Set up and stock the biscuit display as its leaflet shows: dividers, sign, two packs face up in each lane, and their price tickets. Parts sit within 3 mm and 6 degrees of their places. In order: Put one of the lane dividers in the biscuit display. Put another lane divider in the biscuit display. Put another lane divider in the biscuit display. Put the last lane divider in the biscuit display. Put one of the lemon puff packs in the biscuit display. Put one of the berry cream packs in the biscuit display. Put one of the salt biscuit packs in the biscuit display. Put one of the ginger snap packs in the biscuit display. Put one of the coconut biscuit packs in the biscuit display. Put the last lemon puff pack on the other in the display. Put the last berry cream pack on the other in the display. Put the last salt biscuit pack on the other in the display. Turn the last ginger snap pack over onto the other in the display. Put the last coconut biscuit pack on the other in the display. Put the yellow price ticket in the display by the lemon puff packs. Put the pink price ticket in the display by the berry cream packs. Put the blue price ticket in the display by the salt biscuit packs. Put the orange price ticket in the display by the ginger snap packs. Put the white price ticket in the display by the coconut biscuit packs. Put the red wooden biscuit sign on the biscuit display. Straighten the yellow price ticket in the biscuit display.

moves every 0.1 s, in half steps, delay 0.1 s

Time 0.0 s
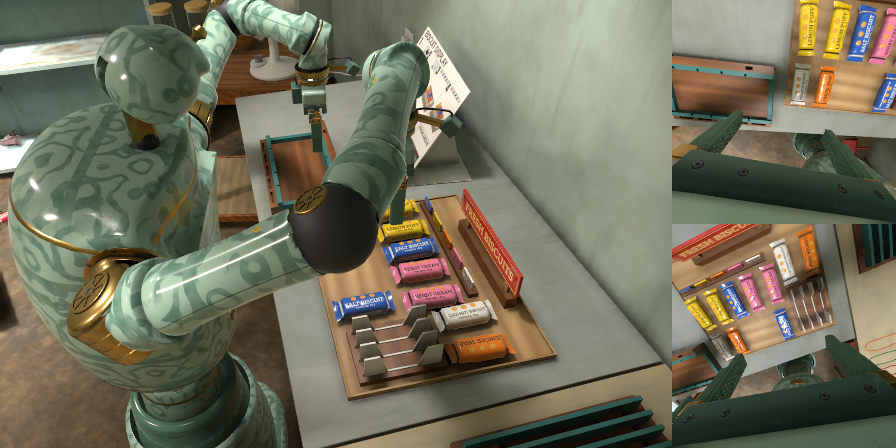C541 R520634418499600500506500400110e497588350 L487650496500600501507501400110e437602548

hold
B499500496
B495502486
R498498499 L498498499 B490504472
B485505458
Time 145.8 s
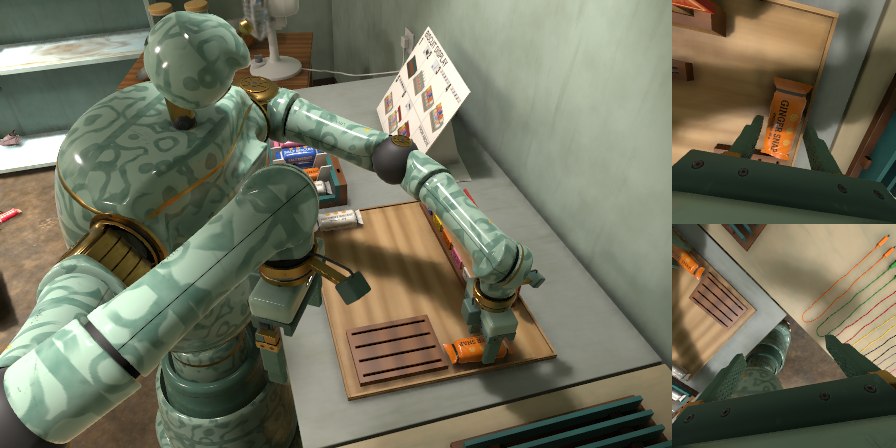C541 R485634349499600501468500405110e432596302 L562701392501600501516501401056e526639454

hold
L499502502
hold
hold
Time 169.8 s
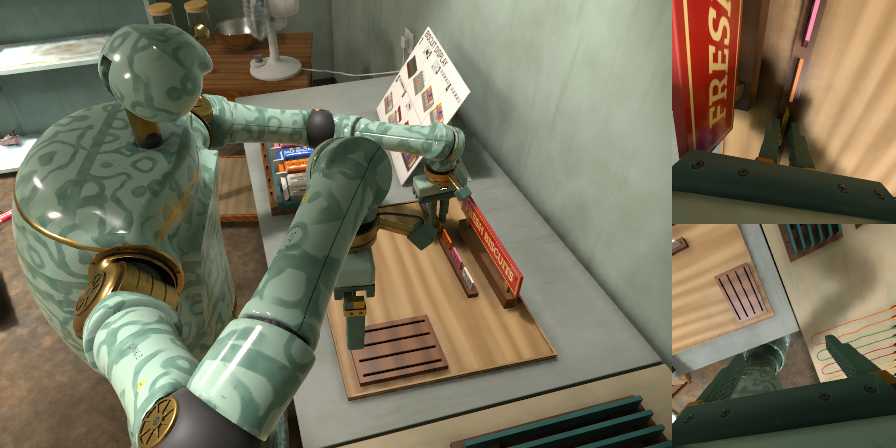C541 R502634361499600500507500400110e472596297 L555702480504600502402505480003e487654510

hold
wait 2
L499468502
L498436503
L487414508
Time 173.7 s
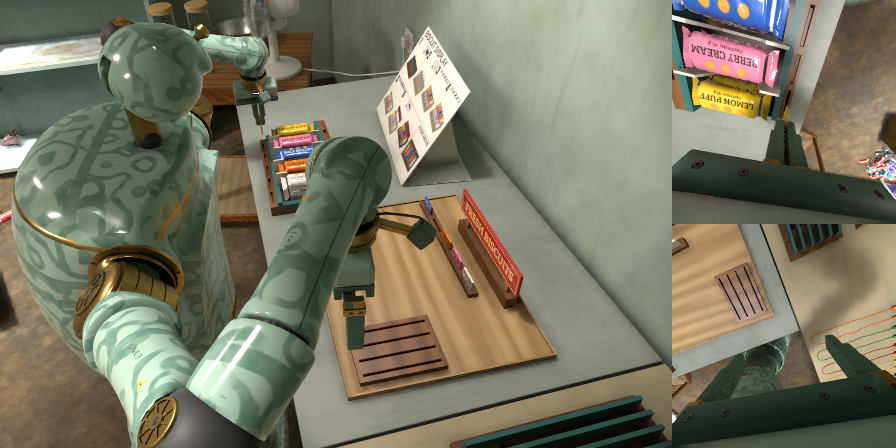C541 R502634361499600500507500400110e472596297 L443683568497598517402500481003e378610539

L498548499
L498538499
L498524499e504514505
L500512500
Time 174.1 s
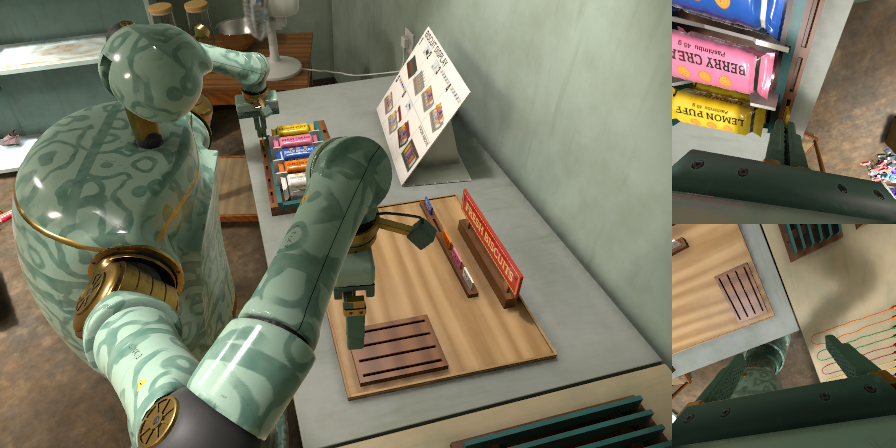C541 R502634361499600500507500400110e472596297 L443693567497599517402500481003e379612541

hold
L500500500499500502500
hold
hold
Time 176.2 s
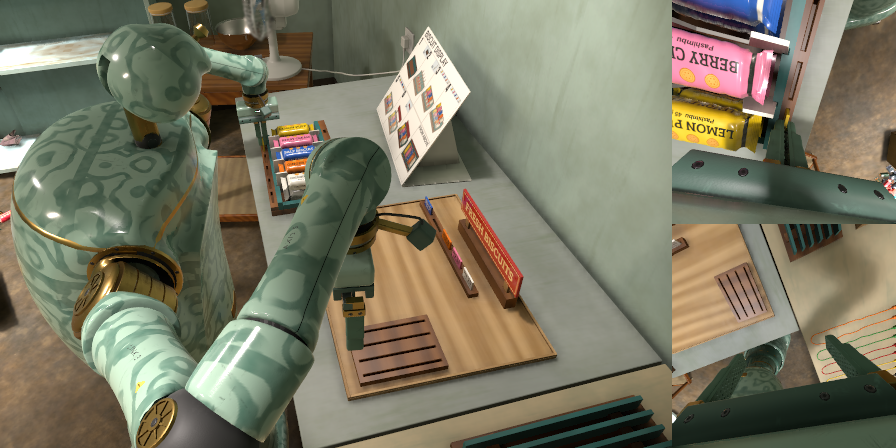C541 R502634361499600500507501400110e472596297 L443699567500600500402500481003e381616543

L500502503500500500500
hold
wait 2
L500500500
hold
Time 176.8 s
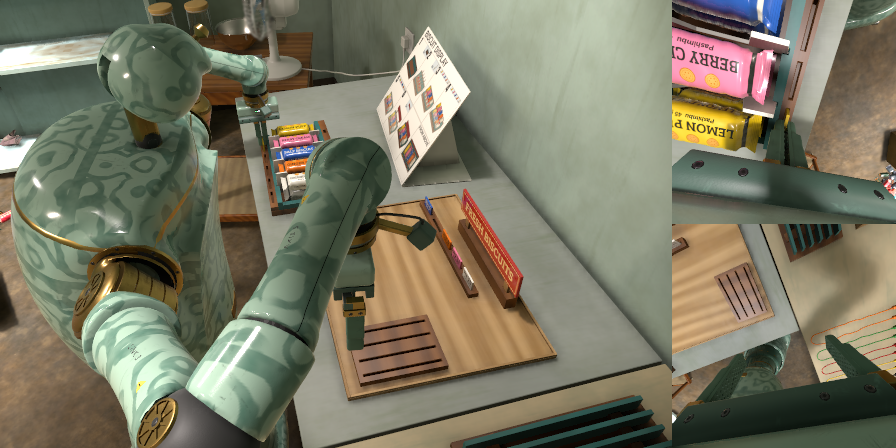C541 R502634361499600500507500400110e472596297 L443699567500600500402500481003e381616543

hold
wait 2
L500500500500500500510
L500500500500500500509
hold
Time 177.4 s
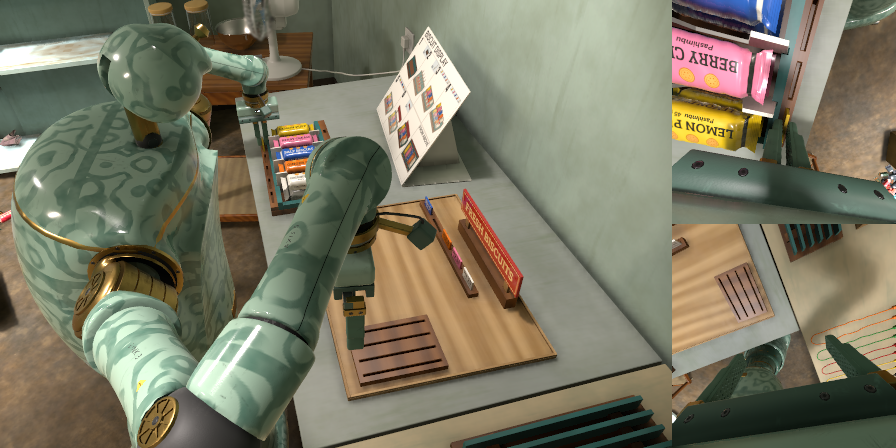C541 R502634361499600500507500400110e472596297 L443699567499600500402500481013e381615543

hold
hold
hold
L499488502
L499466502
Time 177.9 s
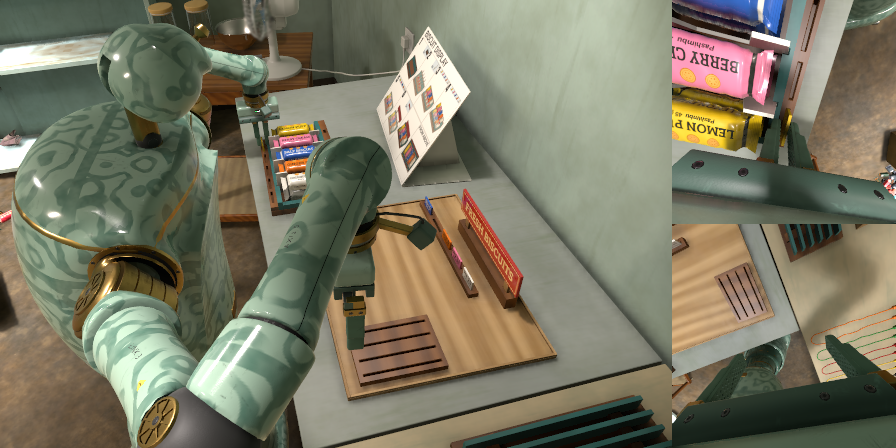C541 R502634361499600500507500400110e472596297 L443699567500600500402500481012e381615543

L504440495
L511420486
L527424470e502478497
L552452447
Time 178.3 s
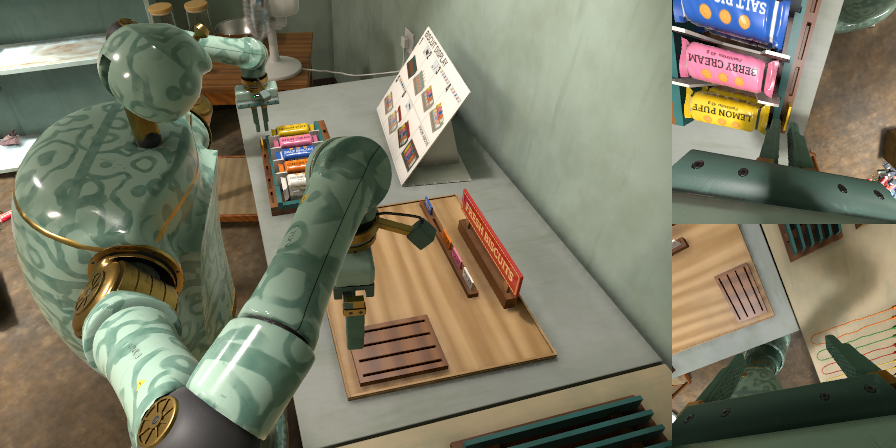C541 R502634361499600500507500400110e472596297 L444685566500600501402500481012e379611541

L569478431
L575496423498500499500
L573502422
L574504421e569522534
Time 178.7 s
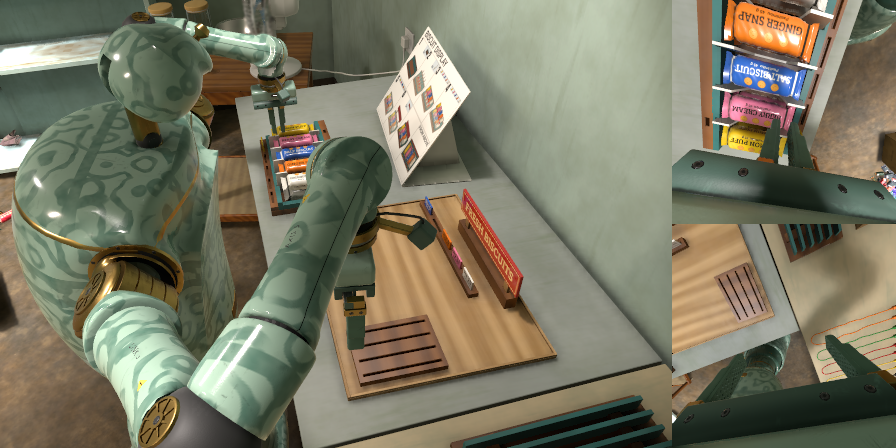C541 R502634361499600500507500400110e472596297 L459681551500600501402500481012e387609545

L575506423498500499500e576536535
L573506425
L575504423498500499500
L575504423
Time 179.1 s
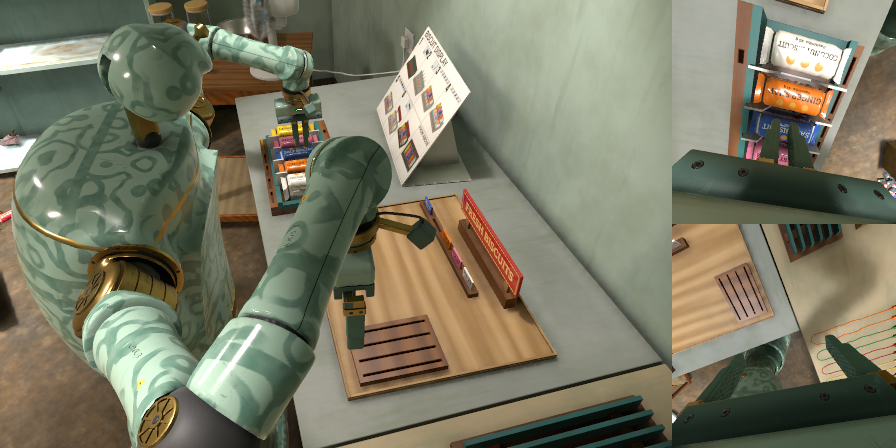C541 R502634361499600500507500400110e472596297 L476682534500600501402501481012e404615552

L572504424
L572504424
L573504425500500497500
L575504426
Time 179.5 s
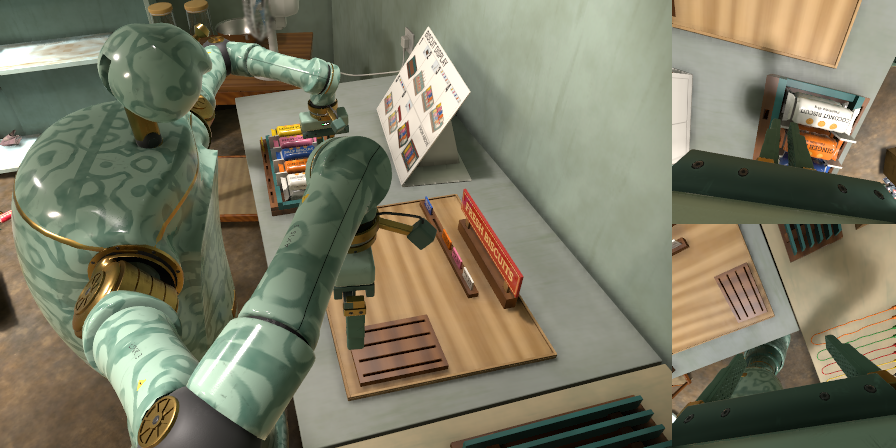C541 R502634361499600500507500400110e472596297 L492683518501600500402501481012e427628555

L573504425
L572504424
L572504424
L573504425500500497500
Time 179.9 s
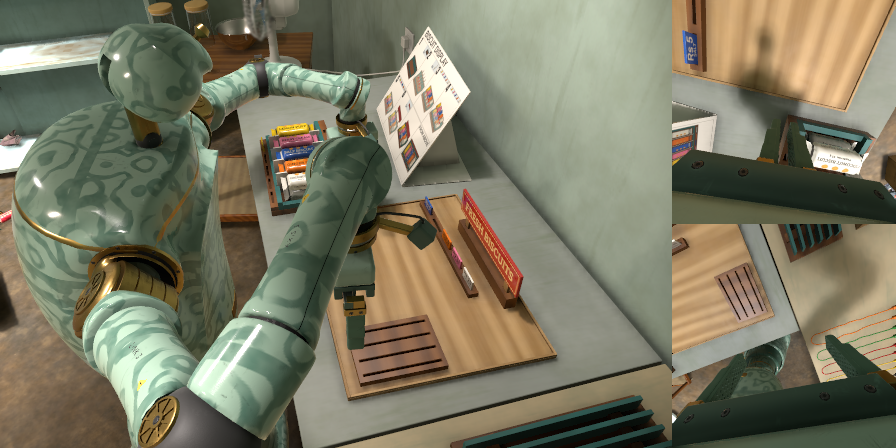C541 R502634361499600500507500400110e472596297 L509684501502600501402502481012e450640548

L575504426
L572504427
L572504427
L573504425500500497500
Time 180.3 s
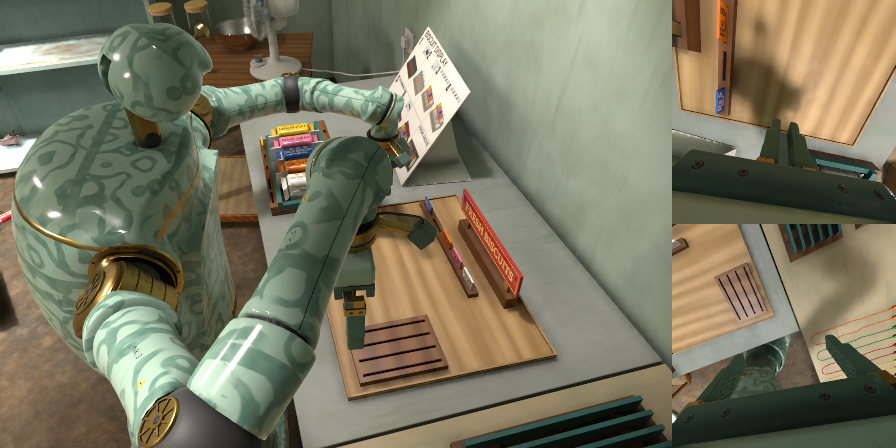C541 R502634361499600500507500400110e472596297 L525685485502600501402502481012e470644536

L573504425
L575504426
L574504428500500497500
L575504426
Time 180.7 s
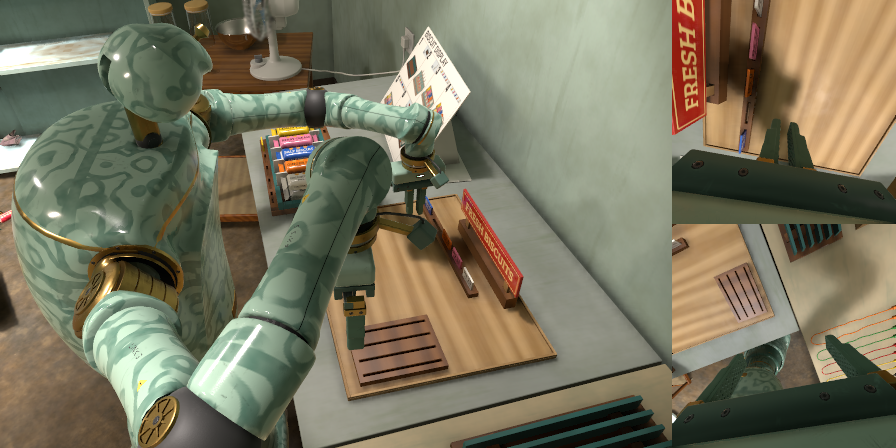C541 R502634361499600500507500400110e472596297 L542686468502600501402502481012e486644518

L573508429
L569514434499500494500
L557520448
L539526464
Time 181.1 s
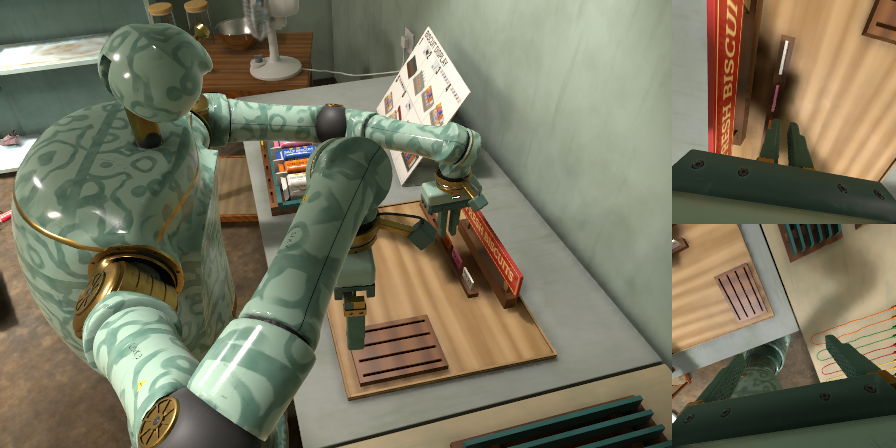C541 R502634361499600500507500400110e472596297 L557688453503600501402503481012e495644496

L520524483
L508514496
hold
hold
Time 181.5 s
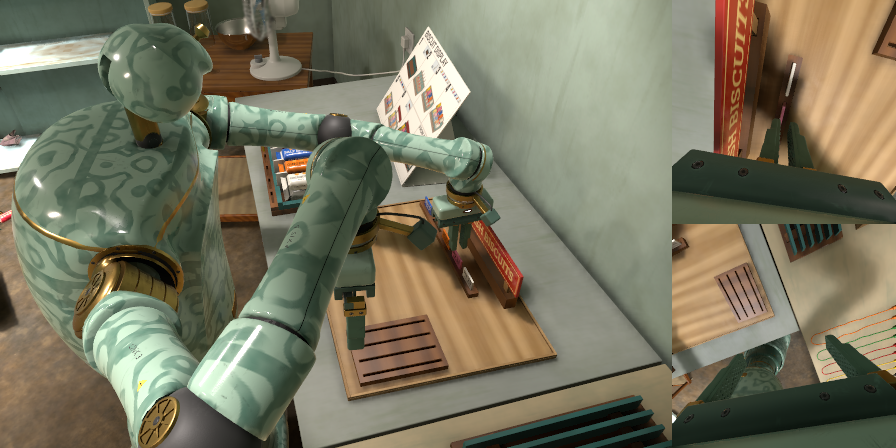C541 R502634361499600500507500400110e472596297 L561692449504600501402504481012e497644487

hold
hold
hold
L502498501
hold
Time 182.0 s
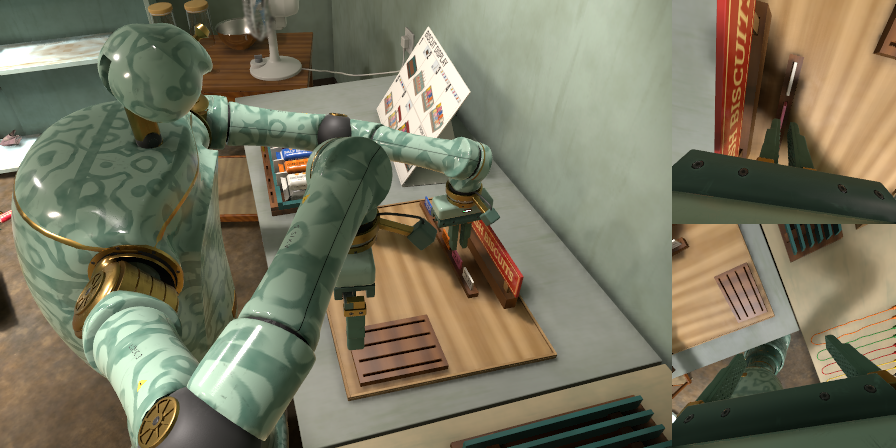C541 R502634361499600500507500400110e472596297 L561692450504600500402504481012e497645487

hold
L499498502
hold
L499500502500500500503
L502512501502500501500
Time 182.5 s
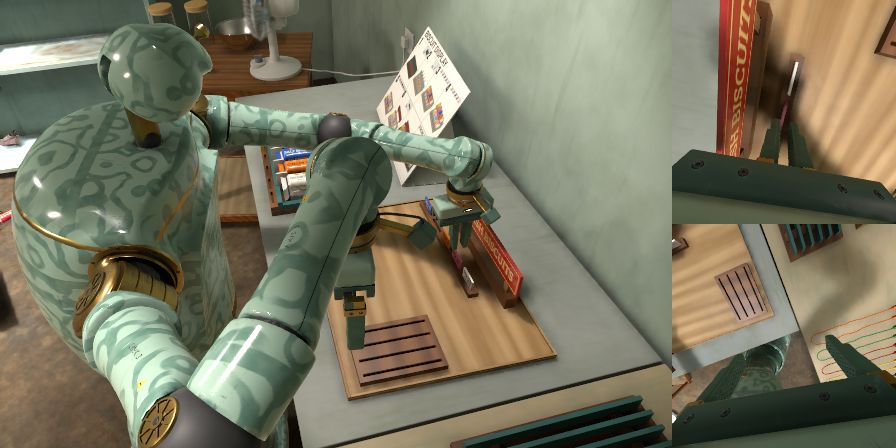C541 R502634361499600500507500400110e472596297 L561692450504600500402504481012e497644487

L502526501504500501500
L500532500
L500532500
L499524502
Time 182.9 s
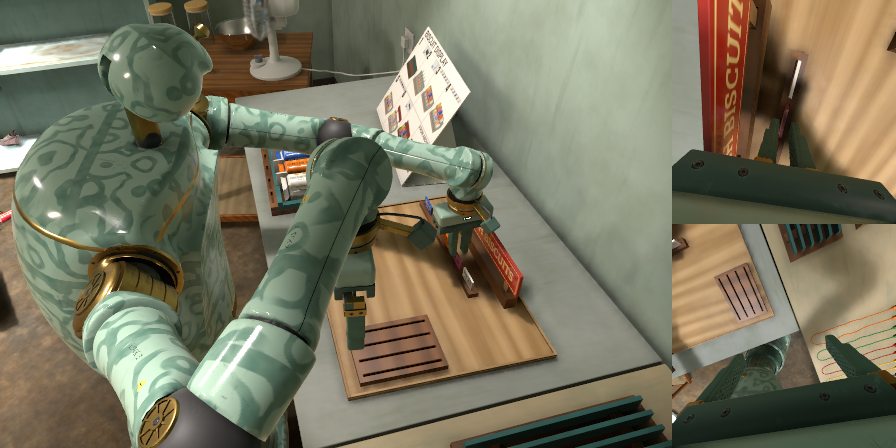C541 R502634361499600500507500400110e472596297 L561698450504600502402504481015e497646486

L497516500
L500508500
L500502500
hold
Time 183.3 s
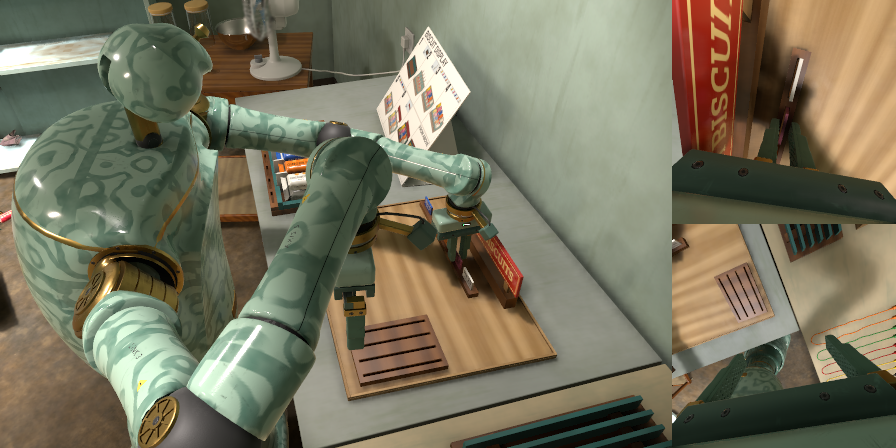C541 R502634361499600500507500400110e472596297 L561701450504600502402504481015e496648485

hold
L498500499500500500485
hold
hold
L499498502
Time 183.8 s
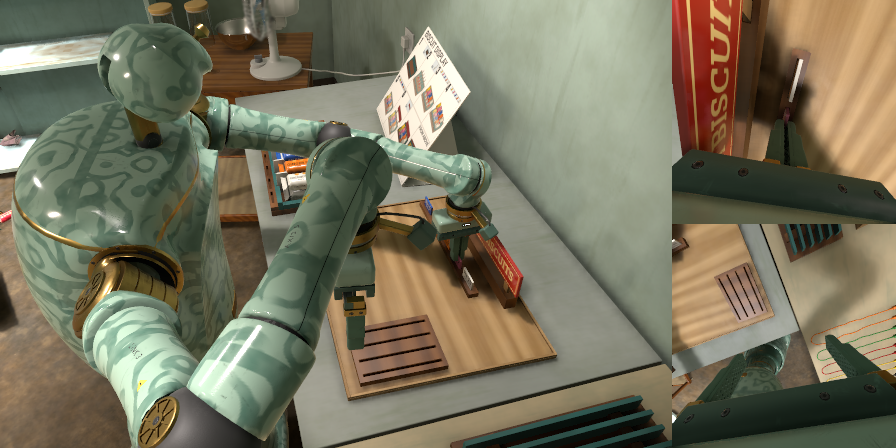C541 R502634361499600500507500400110e472596297 L561701450504600502402504481003e496648485

hold
hold
hold
L498470499
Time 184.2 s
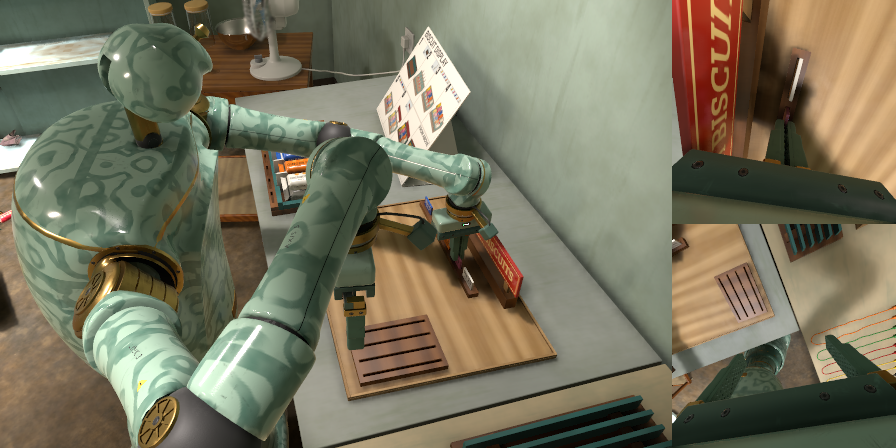C541 R502634361499600500507500400110e472596297 L561701450504600502402504481003e496648485

L497440500
L491416508
L478410519
L456426539503500502500
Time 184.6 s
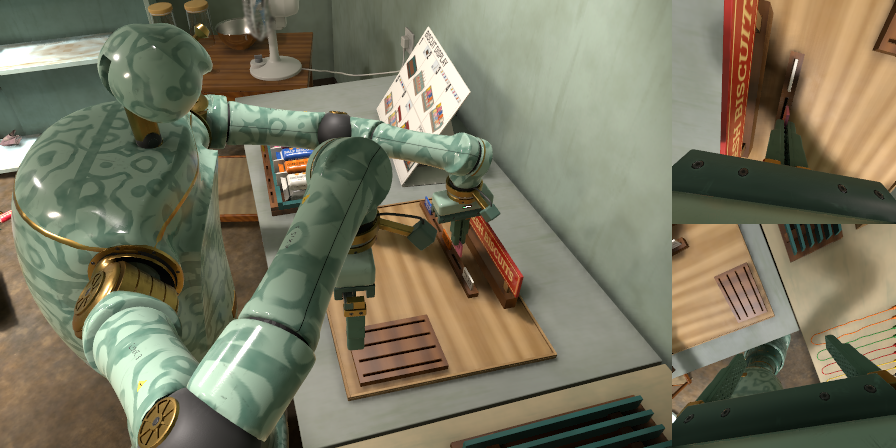C541 R502634361499600500507500400110e472596297 L560687451505600502402505481003e497644488

L436450559
L423474570504500505500
L418490573
L416496572504500505500
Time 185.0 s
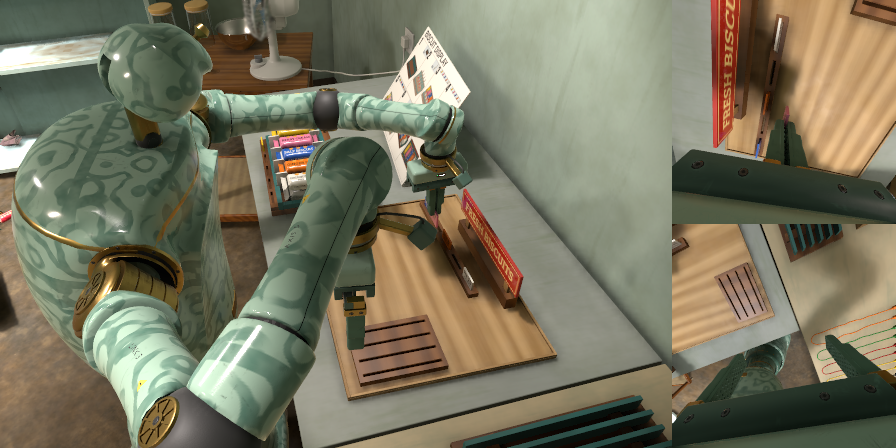C541 R502634361499600500507501400110e472596297 L546678464504600504402505481003e493640506

L416498572504500505500
L415498574504500505500
L418498573504498505500
L418498573
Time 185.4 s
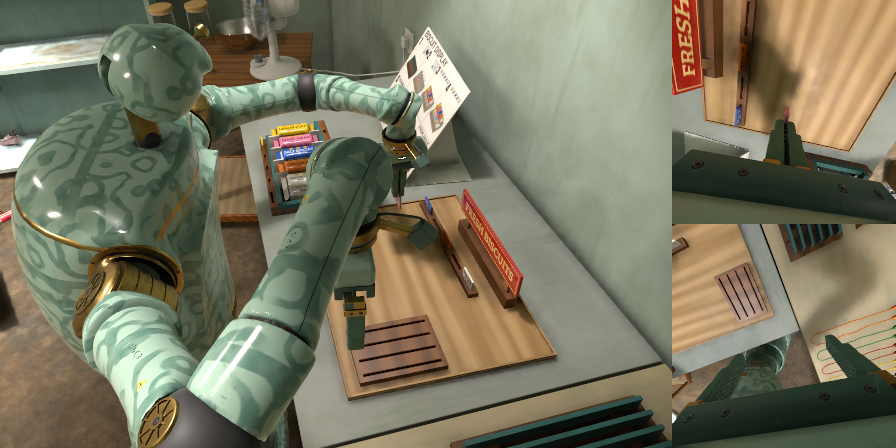C541 R502634361499600500507501400110e472596297 L529677479503600507402504481003e481638526

L418500573504500505500
L418500573
L416498572505500504500
L415498574
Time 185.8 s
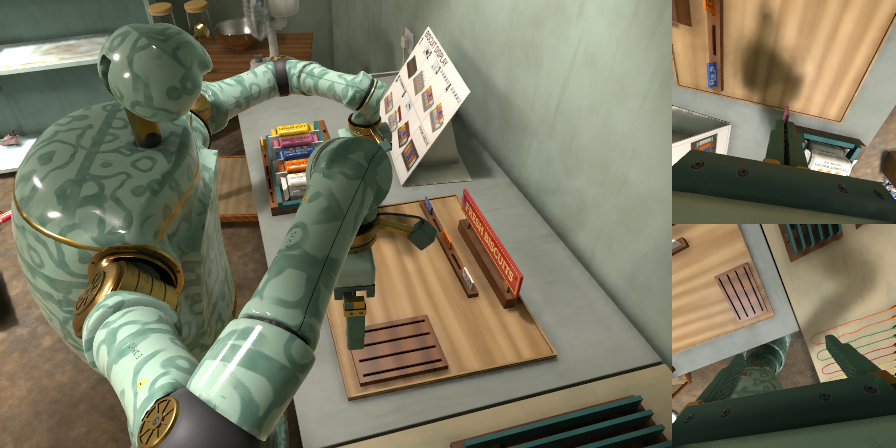C541 R502634361499600500507501400110e472596297 L511677495501600509402503481003e465635541

L418498573503500502500
L418498573502500504500
L419498572504498505500
L418498573505498504500
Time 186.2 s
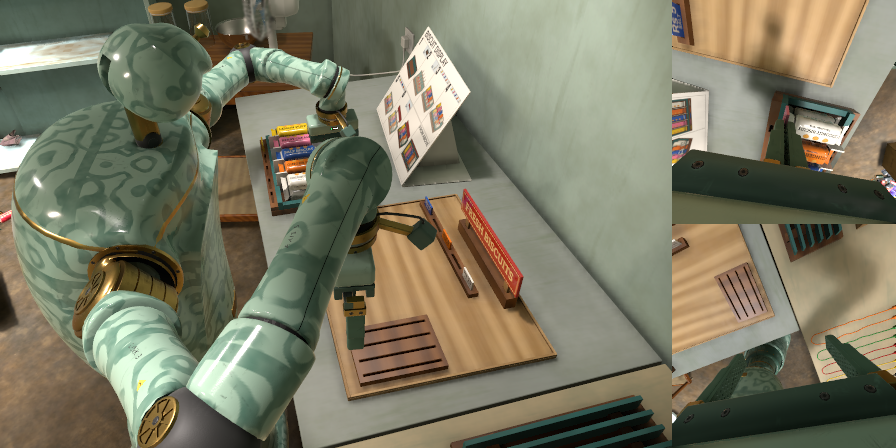C541 R502634361499600500507501400110e472596297 L493676511500599511402502481003e443631552

L419498572503500502500
L418498573503500502500
L419498572503500502500
L419496572503500502500
